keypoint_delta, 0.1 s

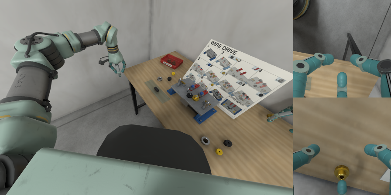R 702 483 207, 0 100 0, -38 0 92, 85, tips 0 -51 147, 44 25 147, -44 25 147. L -187 429 540, -1 100 0, -96 -1 26, 33, tips 0 24 146, 21 -13 147, -21 -12 147. Base. Camera 541, 0 80 60, 100 0 0

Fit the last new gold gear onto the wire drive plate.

R505518506501500496498500504t500500500i500500500m500500500 L500500500496500502505501499t500500500i500500500m500500500 B500500500
